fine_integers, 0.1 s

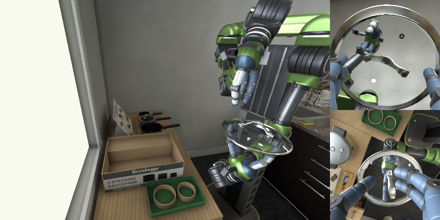R 528 249 627, 0 -1 -100, -96 -28 0, 30, tips 0 -24 145, 12 23 147, -12 23 147. L 504 302 515, 0 1 100, 0 100 -1, 122, tips 0 72 147, 12 -67 149, -12 -68 149. Base. Camera 923 515 768, -44 -80 -40, -88 47 3
52822,24932,62691,25037,-18858,48,3002,0,-2402,14517,1152,2293,14650,-1151,2327,14695,50388,30164,51541,-60,39,-1,12204,0,7193,14674,1151,-6682,14894,-1151,-6759,14861,0,0,0

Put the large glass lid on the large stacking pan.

51116,27930,64003,25511,-18189,50,3049,0,-2406,14513,1152,2302,14645,-1152,2335,14690,50408,30123,51666,-47,43,-2,12610,0,9846,13123,1151,-9019,13813,-1152,-9028,13801,0,-2,4
